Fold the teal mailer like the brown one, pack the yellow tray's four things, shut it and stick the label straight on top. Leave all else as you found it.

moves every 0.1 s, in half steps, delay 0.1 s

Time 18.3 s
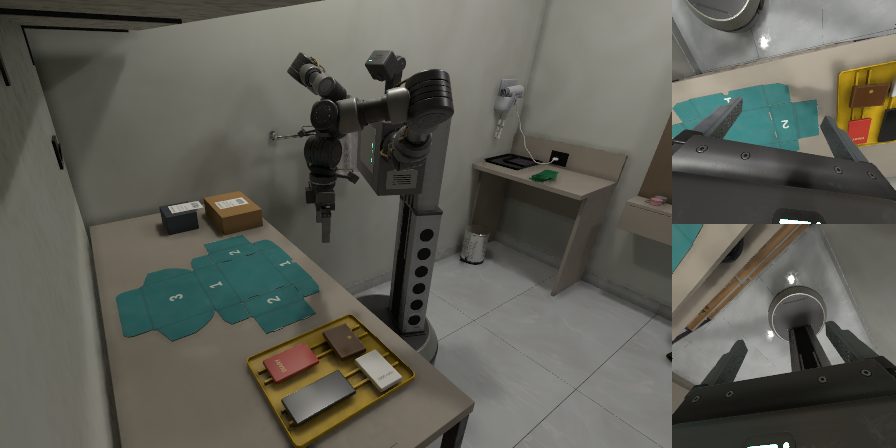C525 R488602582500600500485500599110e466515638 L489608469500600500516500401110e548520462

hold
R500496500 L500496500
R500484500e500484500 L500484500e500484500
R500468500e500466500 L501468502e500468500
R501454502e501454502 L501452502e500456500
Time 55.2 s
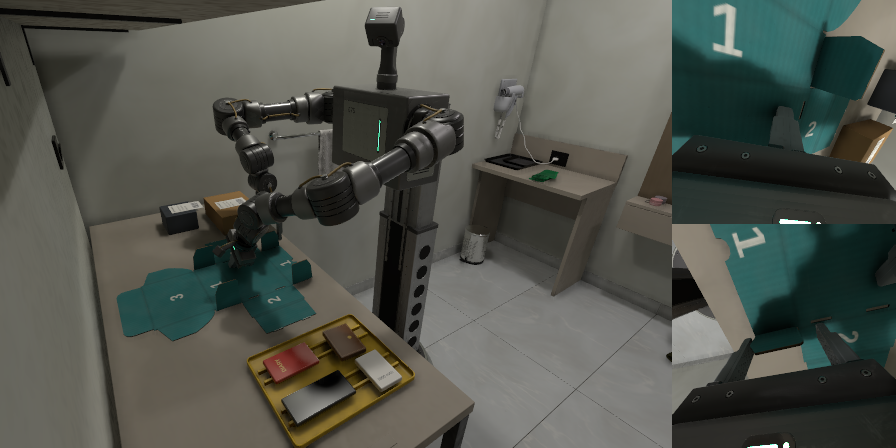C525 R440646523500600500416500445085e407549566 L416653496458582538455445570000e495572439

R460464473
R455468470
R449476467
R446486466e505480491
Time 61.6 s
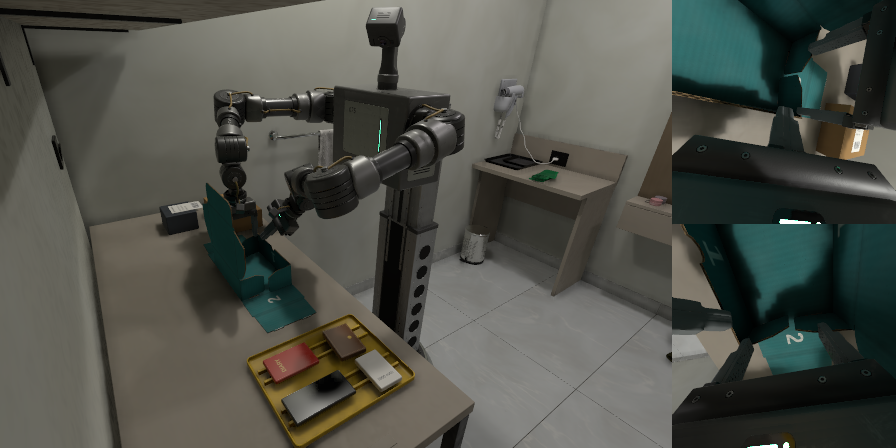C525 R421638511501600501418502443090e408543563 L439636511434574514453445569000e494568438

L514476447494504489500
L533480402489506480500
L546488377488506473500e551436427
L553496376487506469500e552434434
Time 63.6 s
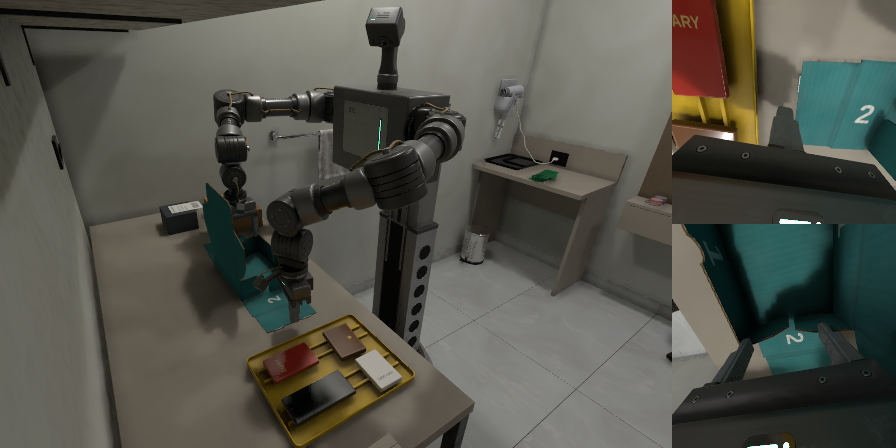C525 R421638511501600501418502443090e408543563 L472648426499600500458500591000e523550409

L493504498
hold
L495504497
hold
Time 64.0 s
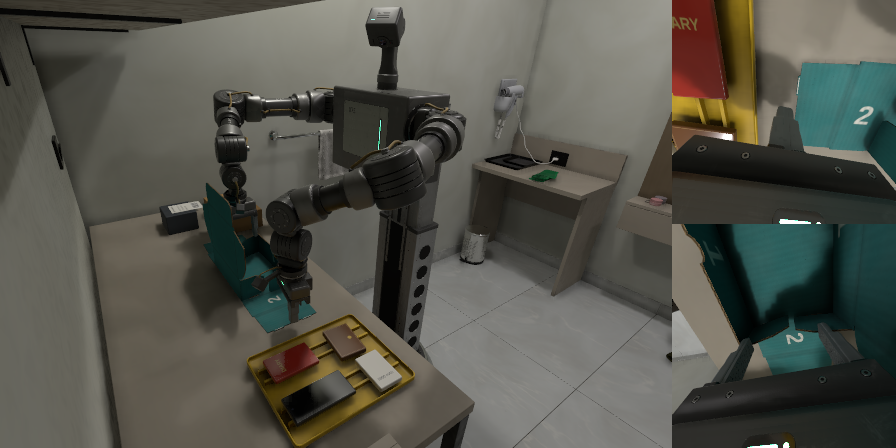C525 R421638511501600501418502443090e408543563 L472649426499600500458500591000e523550410

hold
L492518496502502499500
L489534496502504499500
L489536496
L490528500
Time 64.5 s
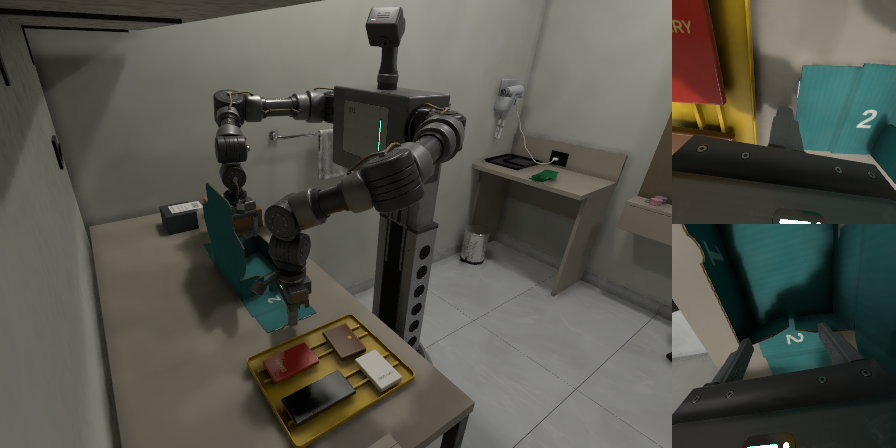C525 R421638511501600501418502443090e408543563 L471652426500600501459499591000e521552410

L486516511
L481508521500500503500
L484500518500500516500
L487496513503500532500
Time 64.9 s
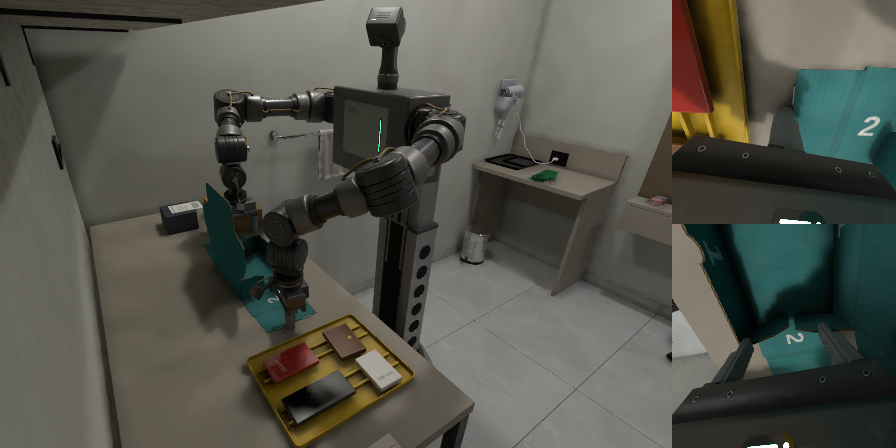C525 R421638511501600502418502443090e408543563 L469655427499600499460500591000e521555411

L489492512503500541500
L490488510503496541500
R497520500 L490488513508490538500
R497520500 L492488512514482533500
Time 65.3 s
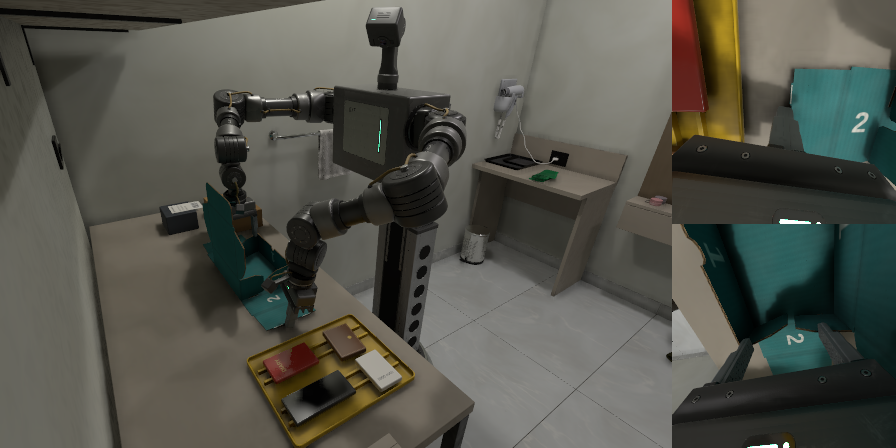C525 R421638511501600502418502442091e408543563 L469653428472596499458489590000e538557404

L491486515519478526500e560512484
L490484516522476521500
L490476516528484521500
L491466515530494524500
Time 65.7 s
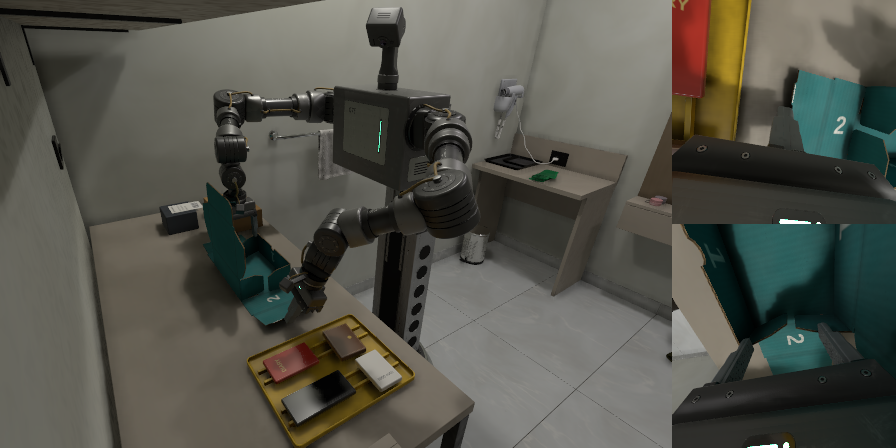C525 R421638511502600502419503442090e408543563 L468650429455589504448470580000e550560401

L487454521532498526500
L482446528530500524515
L474440537528500521500
R497518500 L470440543524502516537
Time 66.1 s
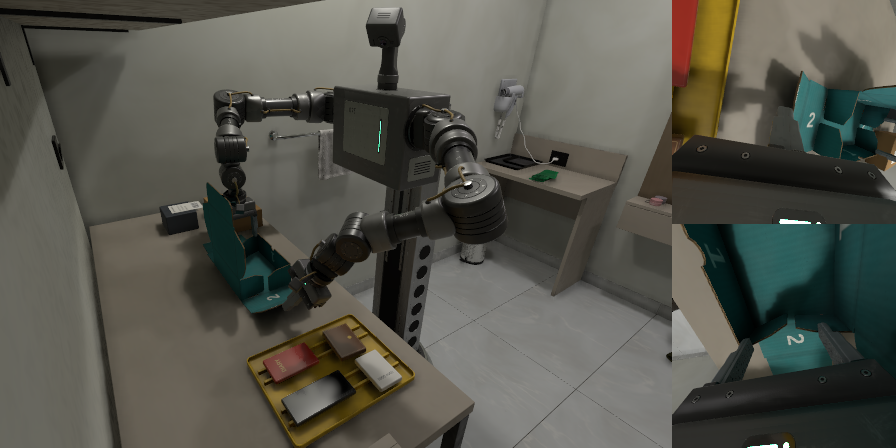C525 R421638511502600502419503442091e408543563 L466642432442579519452448571000e559560399

L466448546515502509500
L461456550504500502540
L456468557496498498500e437482505
L450480565490498498500
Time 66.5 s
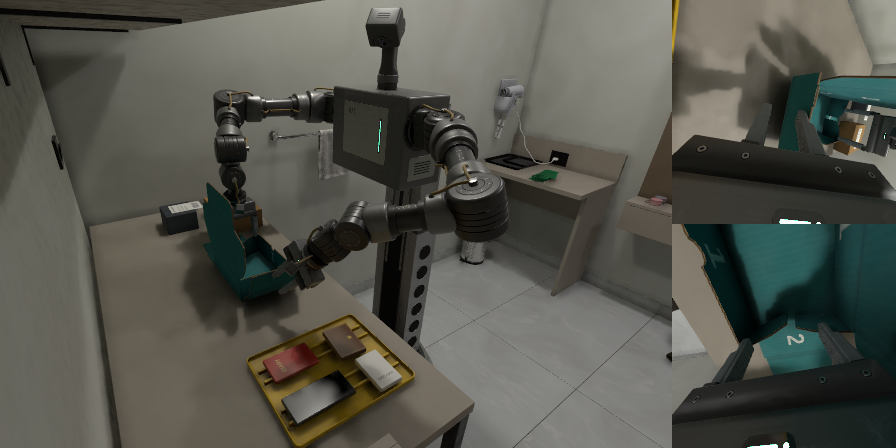C525 R421638511502600502419503442091e408543563 L460630442437572527457438565042e558559399

L445494569490498498500
L440506565493498498500
L441526554494498499500
L447542536494498499500
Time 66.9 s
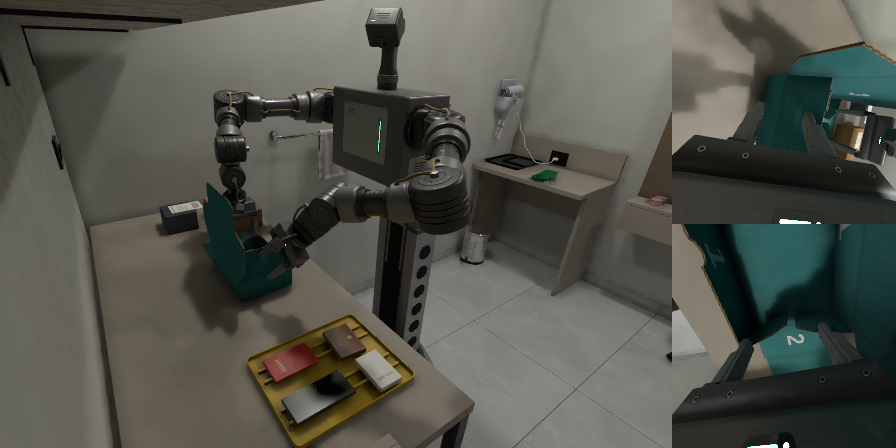C525 R421638511502600502418503442091e408543563 L448628458437575521455443568053e536559404

L460550515492498496500
L473550496486498493497e455510521
L485542494477498488500
L490534498469498484493
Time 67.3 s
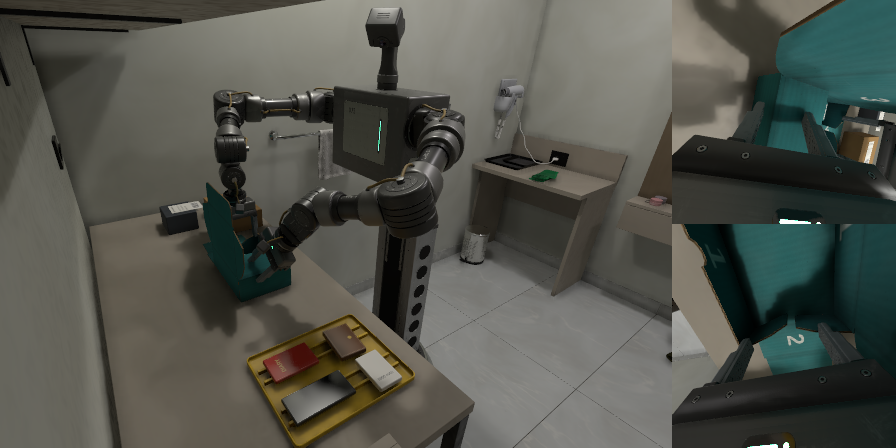C525 R421638511502600502418503442091e408543563 L442637461439578515453449572053e525562410

L494530499465498480500
L497532497464496478494
L499534496462498479500
L502538493462498479494
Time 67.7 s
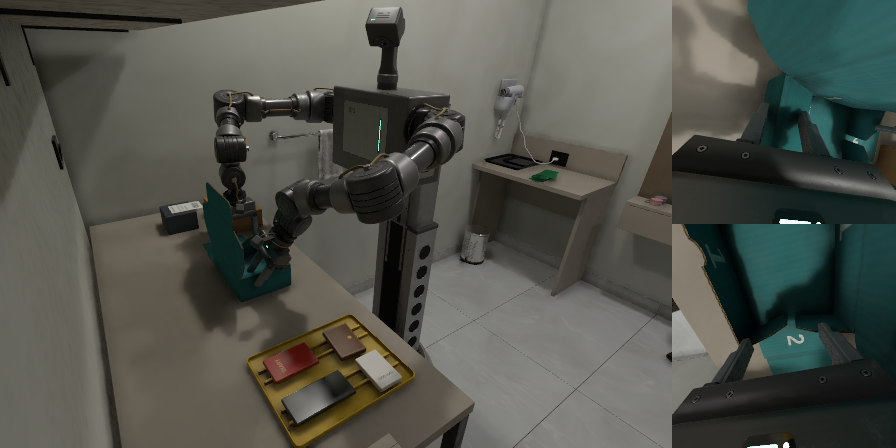C525 R421638511502600502418503442091e408543563 L441643461450586494446475581041e509559420

L502532490464498478500
L504526489465500477490
L504516486472500482500
L507512484480500485490
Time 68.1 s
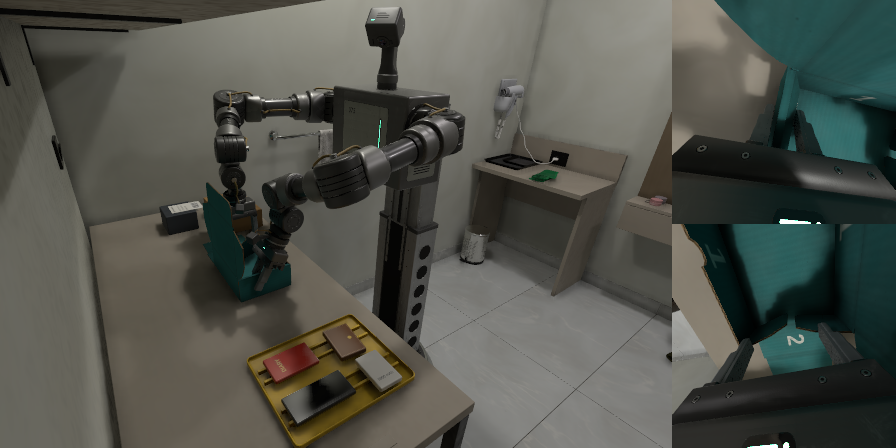C525 R421638511502600501418503442091e408543563 L442648460462588472445503583027e495558434

L510510481488498492500
L511512478492498496490
L508512481493498495490
L503514485492498494490
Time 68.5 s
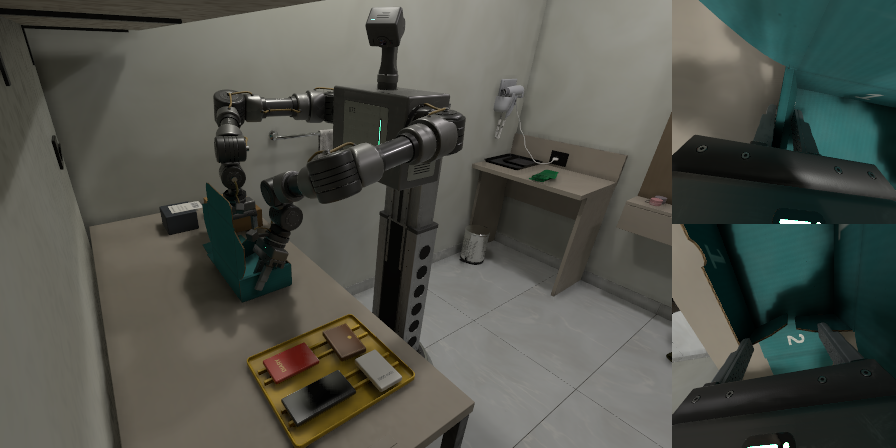C525 R422638511502600501418502443091e408543563 L443647459461587469445506584020e495558433

L503514487494498492490
L501514489494498492491
L499518493495498497500
L498520494496498498495
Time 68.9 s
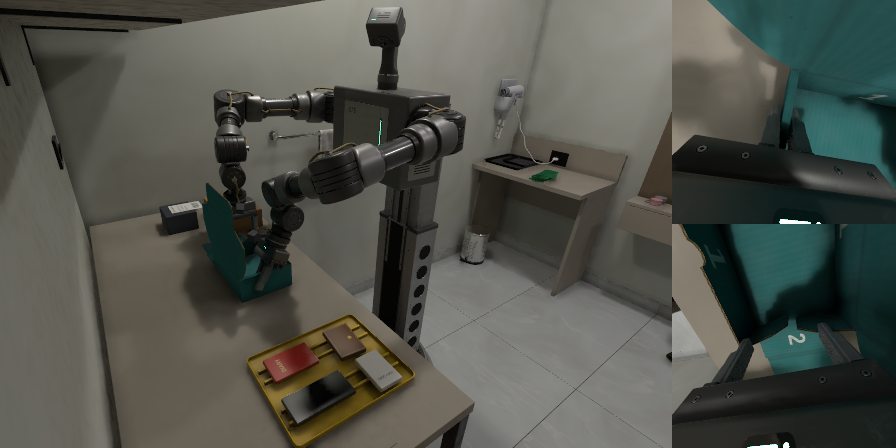C525 R422638511502600502418503443091e408543563 L443647458462587468445507583011e495558433

L498520494
hold
L498520494495498497504
hold
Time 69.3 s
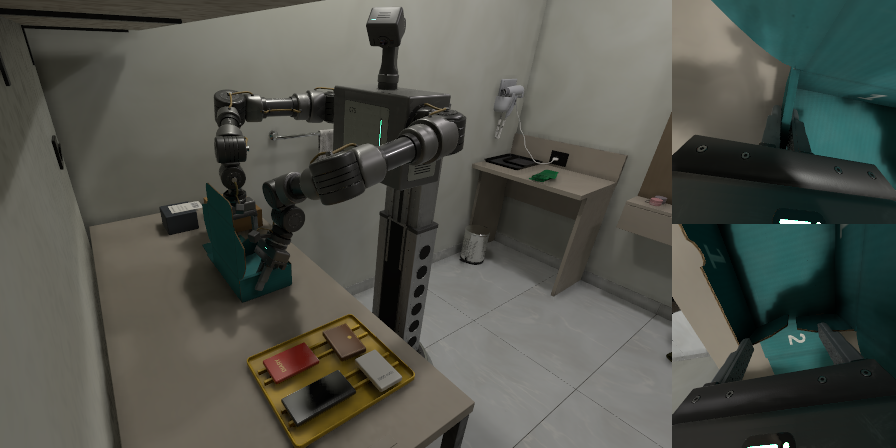C525 R422638511502600502418503443091e408543563 L443647458461586469445505584010e496558432

hold
hold
hold
hold
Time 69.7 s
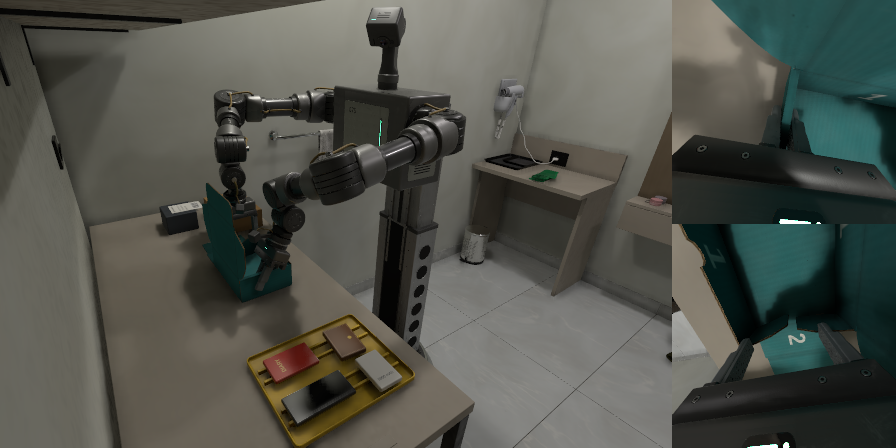C525 R422638511502600502418503443091e408543563 L443647458461586469445505584010e496558432

L501520489496498501510
L504522483497498505507e506508492
L501516486498498507500
L502524490
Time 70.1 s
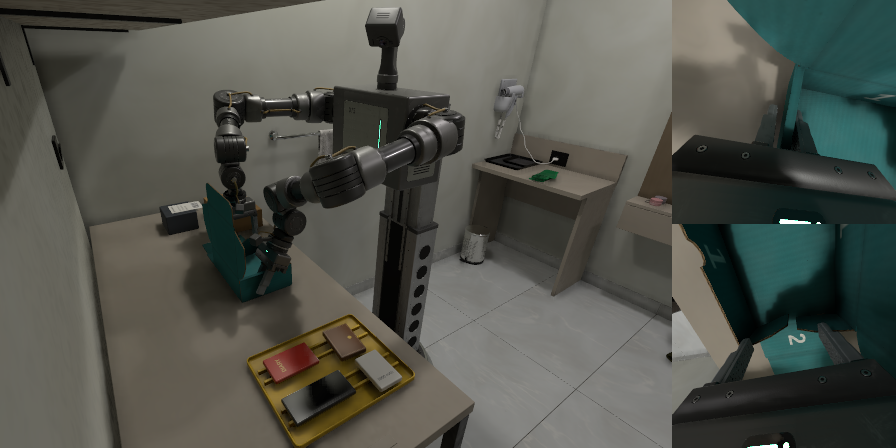C525 R422638511503600502418503443091e408543563 L444649457459585468445505583020e497559432

L501530492
L502536490
L502540490
L501542489
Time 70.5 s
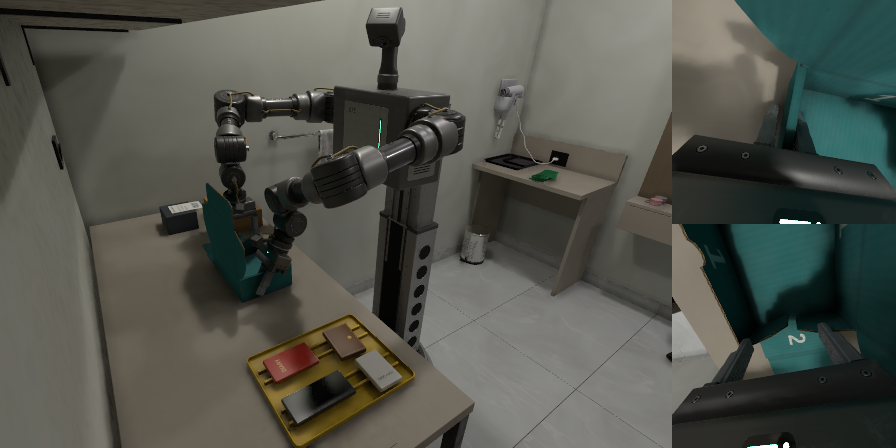C525 R422638511502600501418503443090e408543563 L444650457459586469444504583018e497560431

L501542489
L500540487
hold
hold
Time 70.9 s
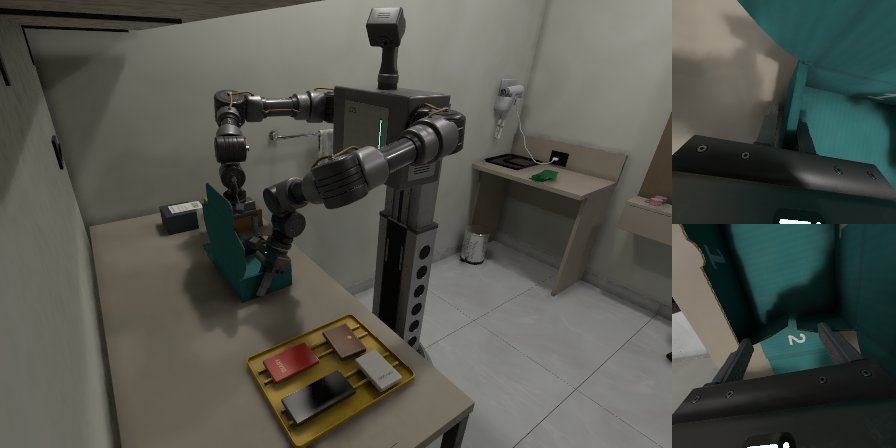C525 R422638511502600501418503443090e408543563 L444651457462588471444503583018e498560431

L497520490490500510506
L494502492492500512518
L490490498495500512500
L488482502498502510500
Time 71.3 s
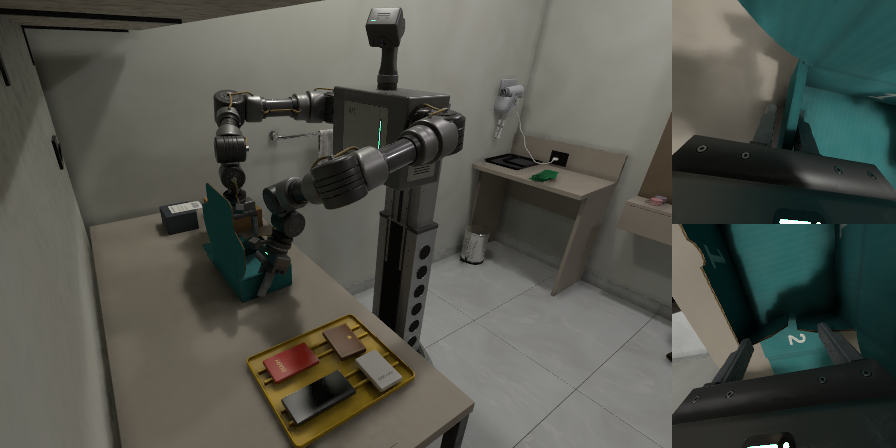C525 R422638511503600502418503443090e408543563 L444651457461587471444503583036e498559431

L490484503
hold
hold
hold
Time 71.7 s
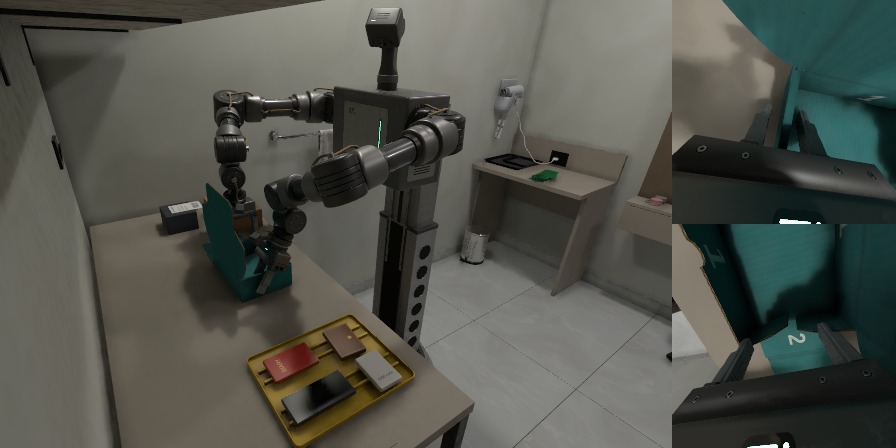C525 R422638511502600502418503443090e408543563 L443648458458586471445502583036e498558431

R497504500 L497508497501500502479
R494490502498496501460 L497512497504498502472
R487474516498482501460e494466518 L499506498
R483464530498464504460e492458528 L503496497501500502500
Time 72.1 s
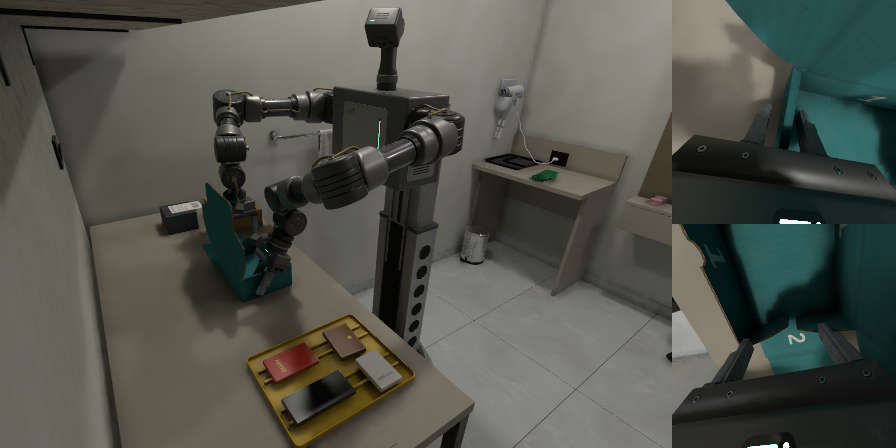C525 R421637511502600501418503442091e408543564 L443649457457586471445500583032e498559430

R480472529497446505460 L506492482
R478488518497436505460 L511496460
R476500499498430504460 L513500440
R476510484498428504460 L515504428500500500497
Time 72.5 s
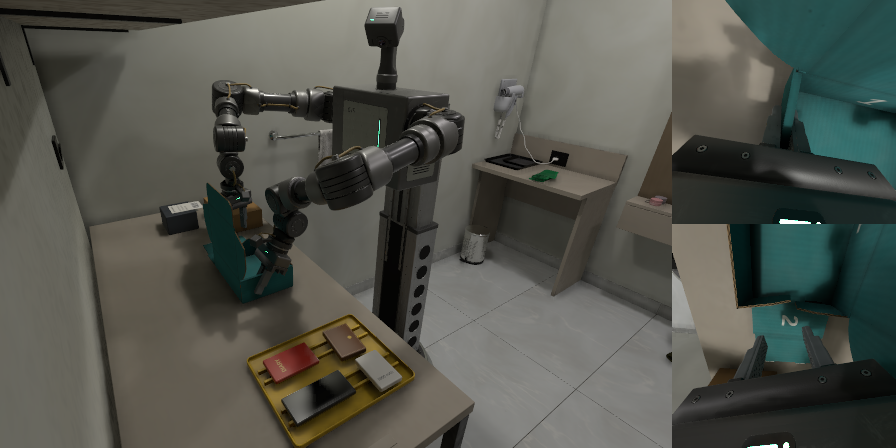C525 R417631516499600499443499418042e406536569 L444648454457586471444500583009e502558426

R477516472500428503472 L516502425
R476524474501428502500e511500470 L517500426501500502500e552486457
R471532477502428499500 L515498436e546486465
R466536487502428499500 L509498448
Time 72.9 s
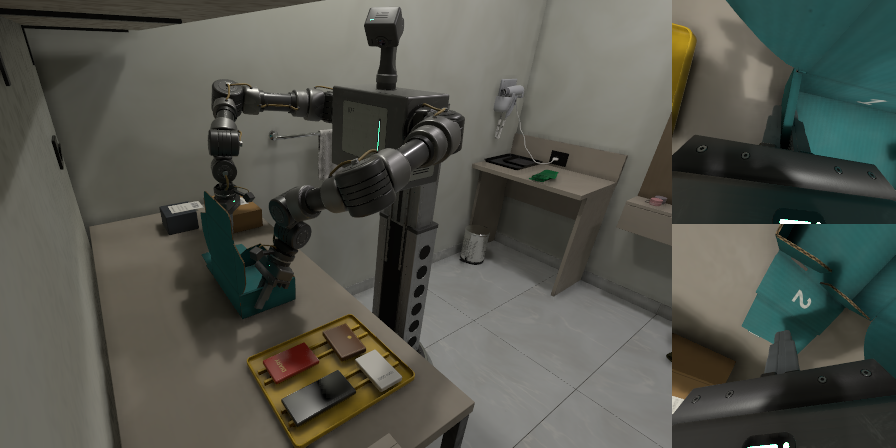C525 R412635512498600499492498400000e408535566 L447649438457586471445500583009e512556417

R460542508502428499500 L506500469
R454542525500428500500
R452544537500428500500e491524518
R457538536502434499500e488534523
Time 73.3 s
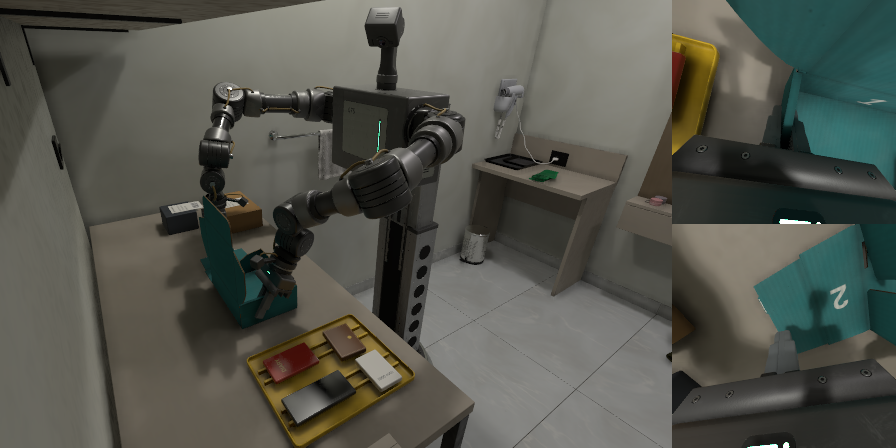C525 R403643512500600499543500410000e408538564 L448649431457586472445500583009e517555413

R474524524502458499500
R492510509500482500500
hold
hold
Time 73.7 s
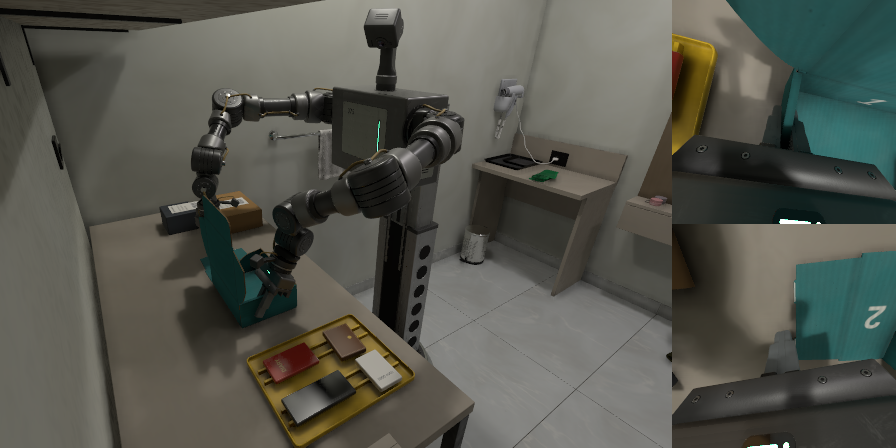C525 R397648517501600500569500428000e407543567 L448648431457586472445500583009e517556413

R500500500 L501500502
hold
L501500502
L503498503
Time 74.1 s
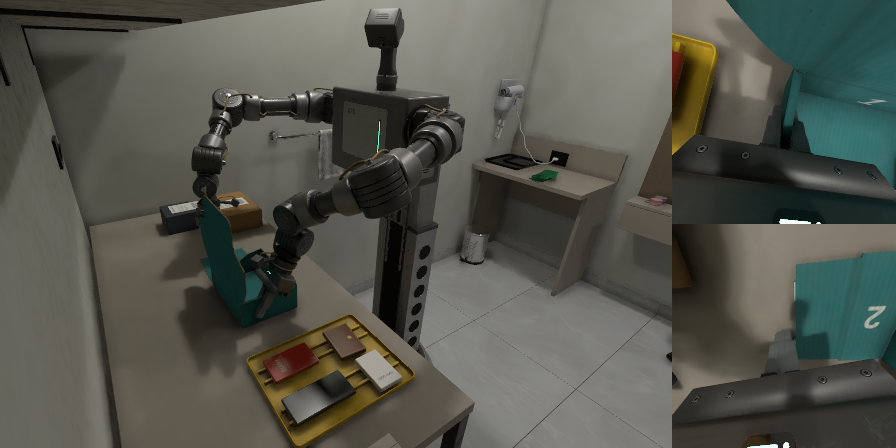C525 R397648517500600500569500428000e407543567 L448648431457586472445500583009e517556413

hold
L501498502
L501500502
hold
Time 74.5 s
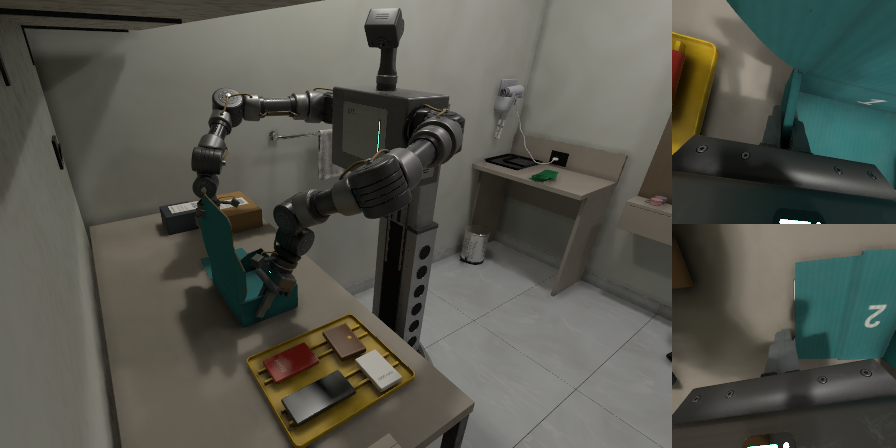C525 R398648517500600500569500428000e407543567 L449648431457586472444500583009e517555413

R500504503
R502518506
R502530509
R499532506
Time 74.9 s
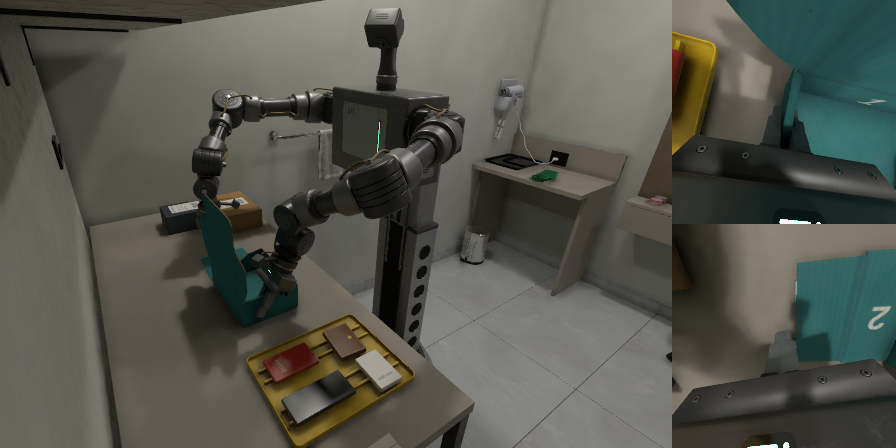C525 R398652518500600500569500428000e407545567 L449648431457586472445500583009e517556413

R502524499
R511514485
R516504479497500503500
R513496481485500507500
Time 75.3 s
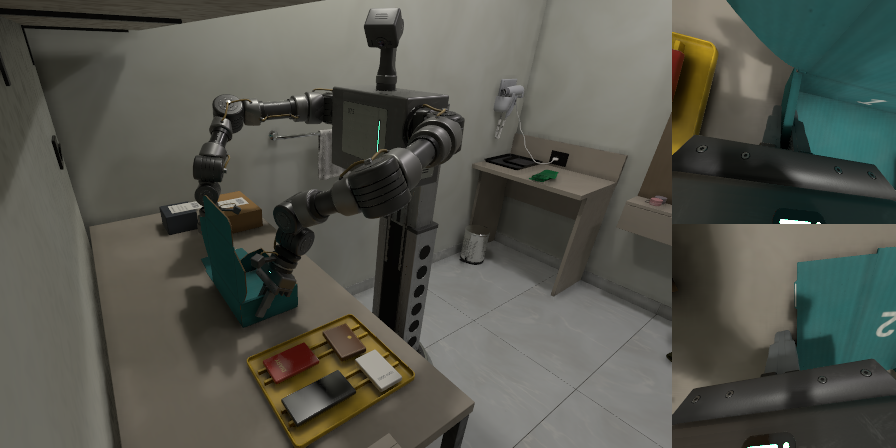C525 R399655516499600499569500428000e408548565 L449648432457586472445500583009e517556413

R508492491471502511500e475506567
R503488495462502513500e471516597
R503486497461504512500
R505486496462512508500
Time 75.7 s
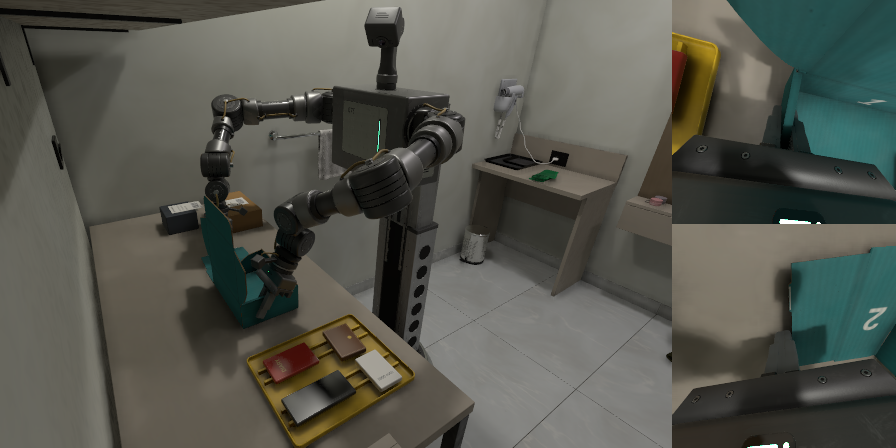C525 R400653515491598480569491428000e404549577 L449648431457586471445500583009e517555413

R506486492466520502500
R508486491472524495500
R509484492474524488500
R508474494470516483500
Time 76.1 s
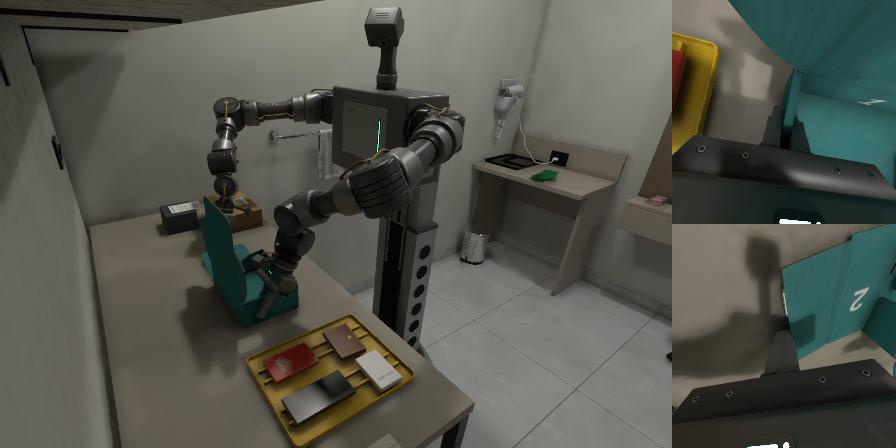C525 R401650514487590459556473422000e401554595 L449649431457586471445500583009e517555413

R508464494466508481500
R511452485463502481500 L498500504
R518442475465502482515 L500504503
R524440467470500483500 L500506500
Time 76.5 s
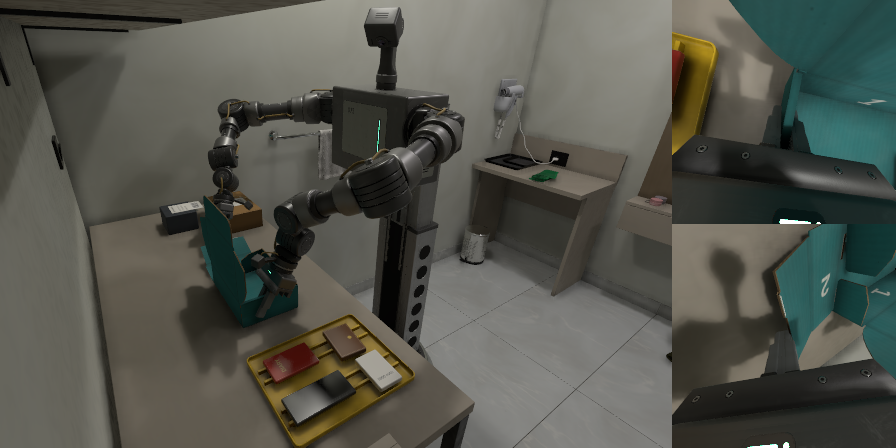C525 R402642512495581441548450428000e402556606 L449649431457586472445500583009e517555413

R527442460479500487537 L500506500
R531448453e496482480
R535456448499500498535e495476453
R540470438504500505500e495476429
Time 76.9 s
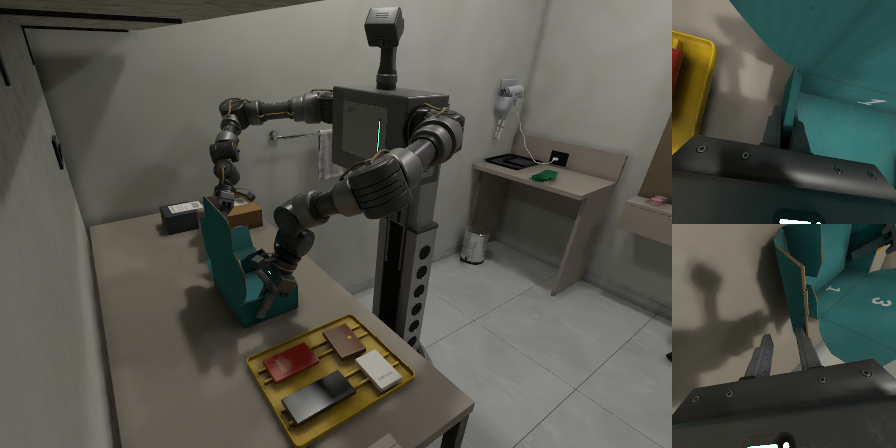C525 R409629502500573431544438435046e401553607 L449649432457586472445500583009e517556413

R543482433506502508500
R543494426504502507500
R540506423502502506500
R528528430502504506500
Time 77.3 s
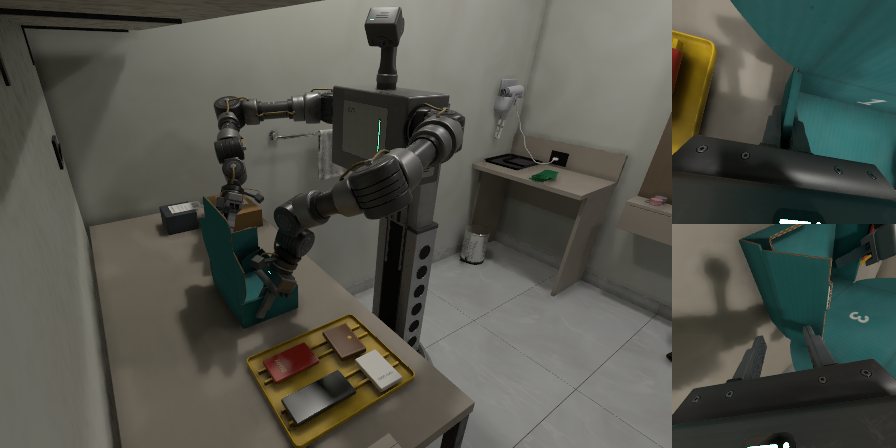C525 R418628487496575433546442432052e402552589 L449649432457586472445499583009e517556413

R514542442504504507500
R498548463506502508500
R489546480512500508497e513506450
R492540491521502516500
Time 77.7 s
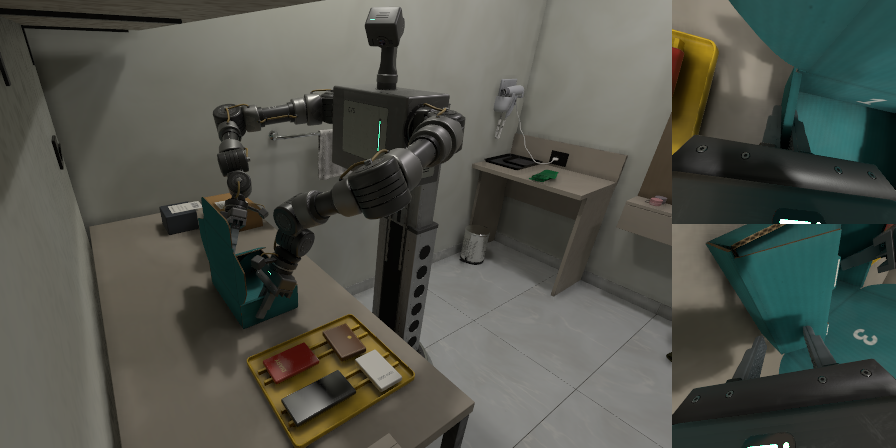C525 R419636478492577437548447430050e405556576 L449649431457586471444500583009e517556414

R497532497529502523496
R499528498532502526500
R497528500533502527495
R497536505534502529500
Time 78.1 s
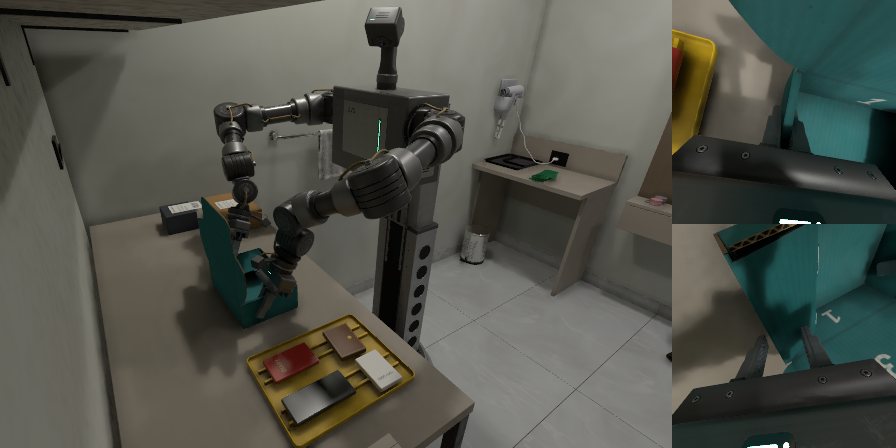C525 R419641477479585451553468421042e409553564 L449649431457586471444500583009e517556414

R497534505533502527493
R495530507534502526500
R493522511533500524490
R492512512528500518500
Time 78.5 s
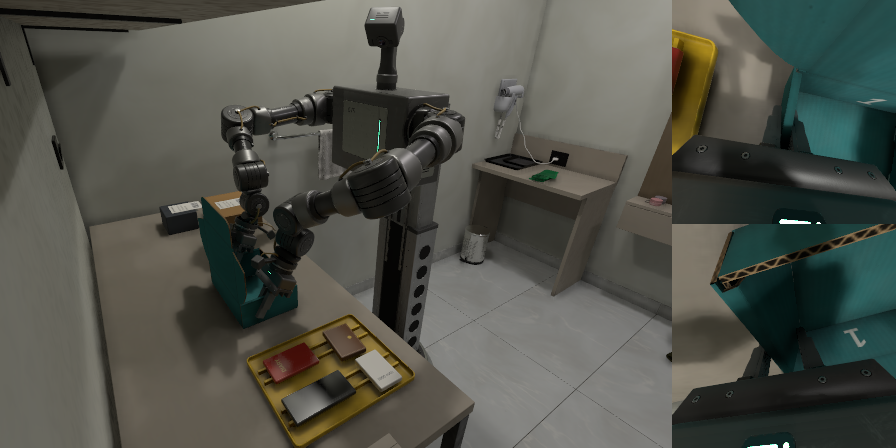C525 R418647478462588472556498417028e419553546 L449649432457586471444500583009e517556414

R490508516521500513489
R488510517509502508500
R485510520505502506500
hold
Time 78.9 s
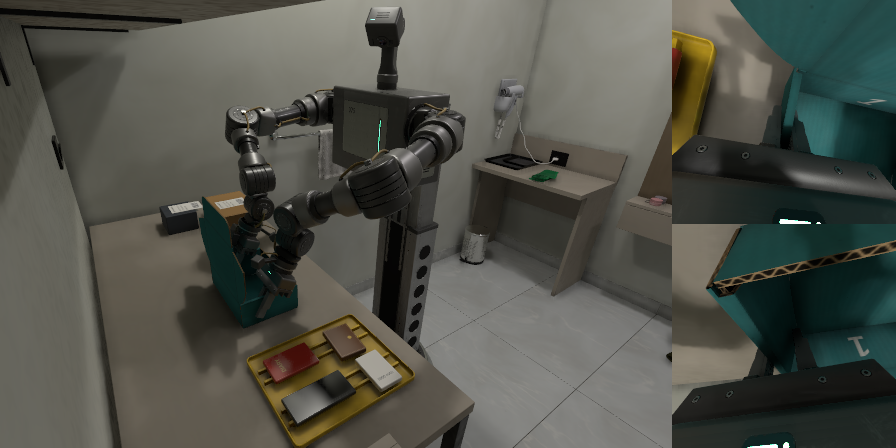C525 R419647479457587477556506418023e423553539 L449649432457586472444499583009e517556414

R486512511
R488512510509504505490
R489512509509502505490
R489512506509502505491
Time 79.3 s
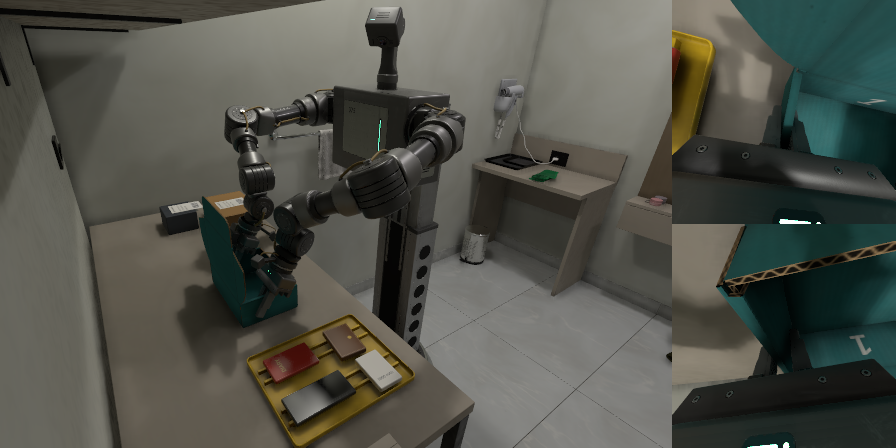C525 R418647480457587476556506418016e422553541 L448649432457586472444499583009e516556414

R489514506
R491518505504504505500
R491520505
hold
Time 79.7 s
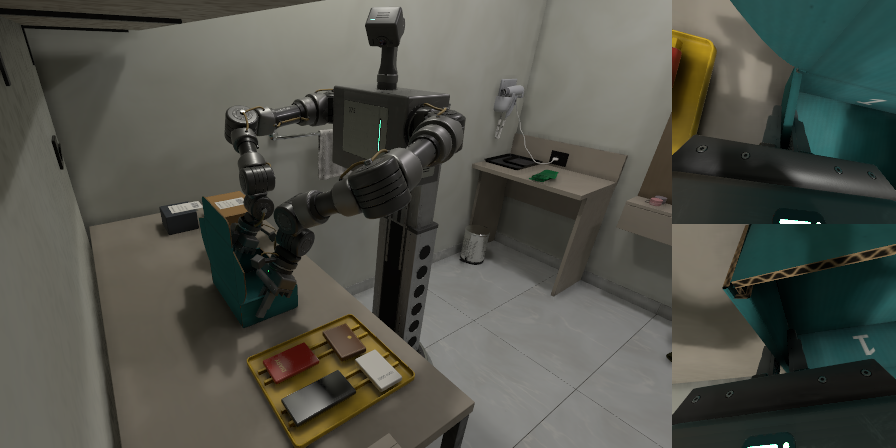C525 R417647481455586476556506417011e422553541 L449649432457586472444499583009e517556414

hold
R494516502505500503495
hold
hold
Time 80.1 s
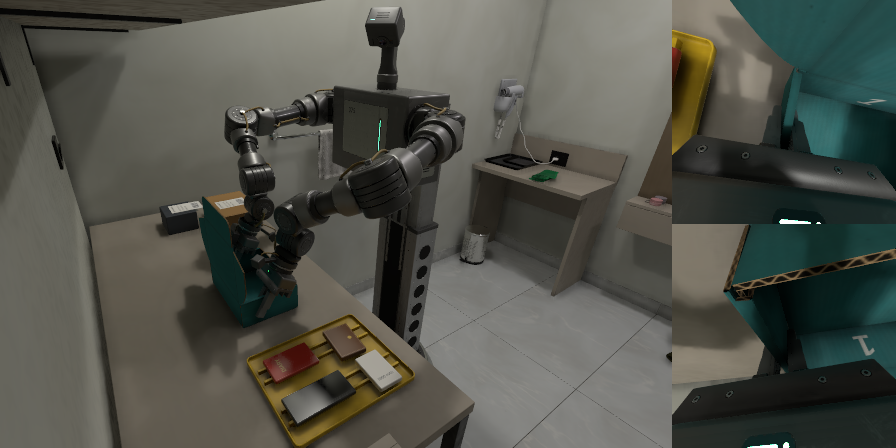C525 R417647481456586475557506418010e422553541 L449649432457586472444499583009e517556414

R489516509501504504510
R486518514497502505507
R486526514
R488530510502502506500
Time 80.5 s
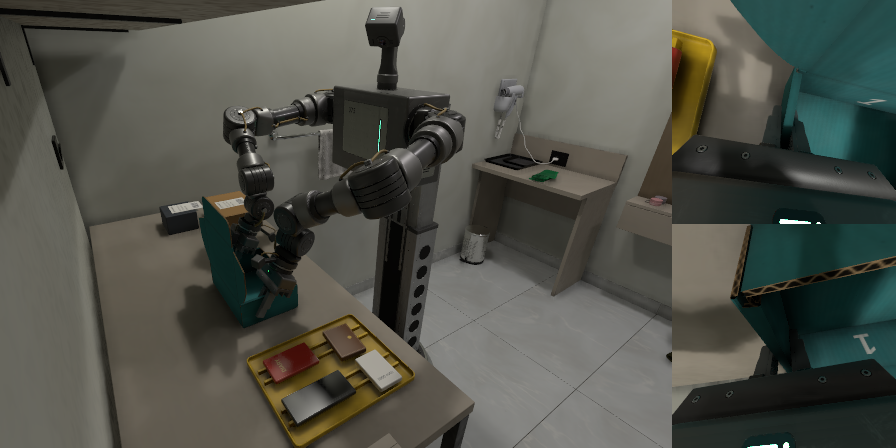C525 R417649482456585473557503418020e421553543 L449649432457586472444499583009e516556414

R491530508e511514488
R491534508
R491538508
R491542508
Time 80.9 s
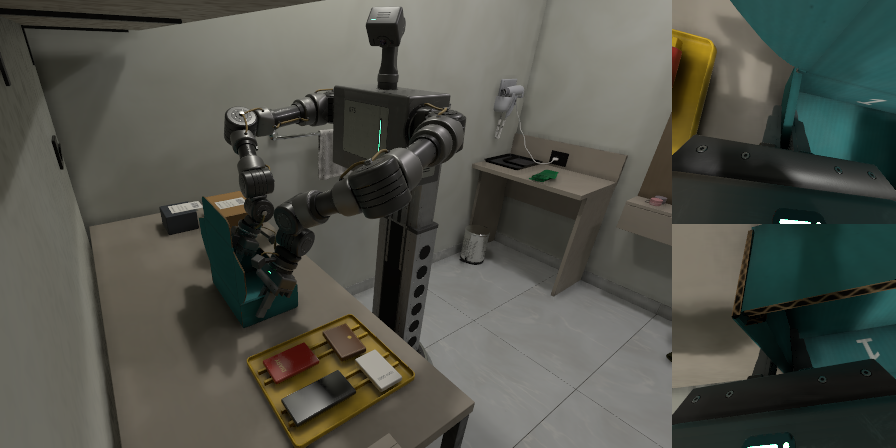C525 R417650481456586473557504418018e421554543 L449649432457586472444499583009e516556414

hold
hold
hold
hold
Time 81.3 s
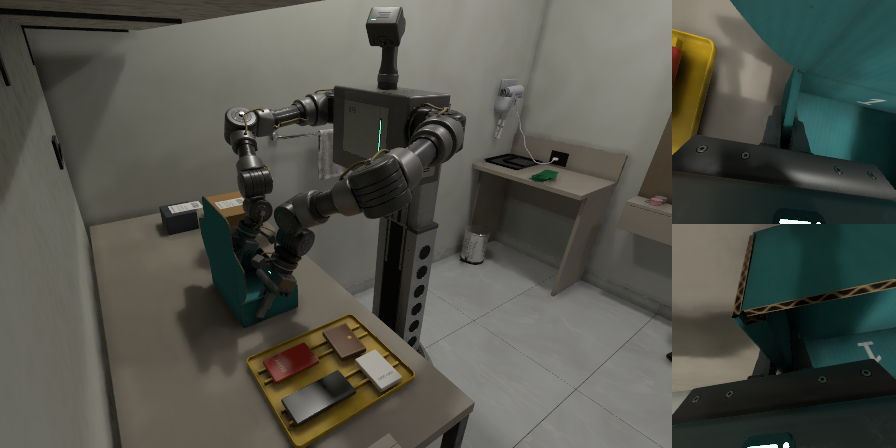C525 R417651482458587475557503418018e421554543 L449649432457586471444499583009e516556414

R488518502495502512506
R490502498493502511517 L500502497500502500521
R495488494492504509500 L498498501
R498480488492502506500 L498492507
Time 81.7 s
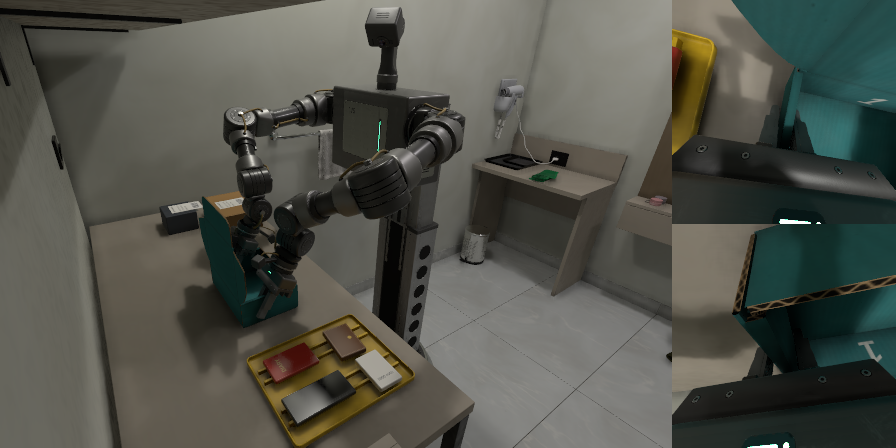C525 R417650482458587475556503417033e421554543 L449649432457586472445500583022e517556414

R502482490 L499490508500500500500
R502490499497500503500
hold
hold
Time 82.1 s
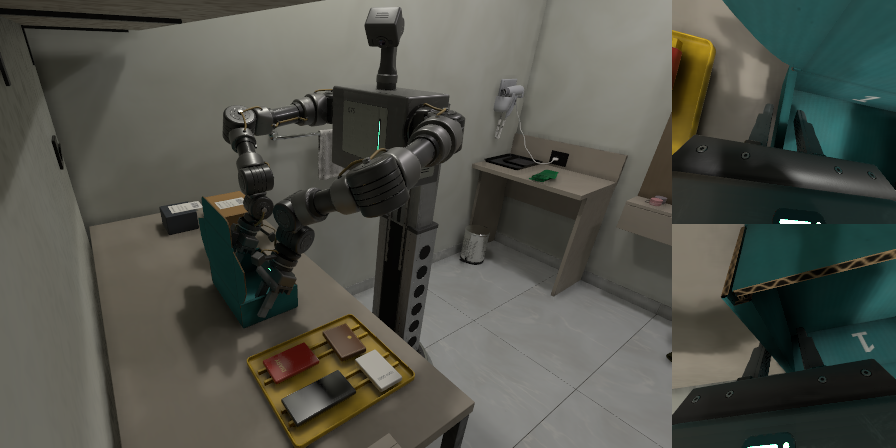C525 R417647481456586472556502417035e421553543 L449648433457586472445500583030e516555414

hold
hold
hold
hold
hold
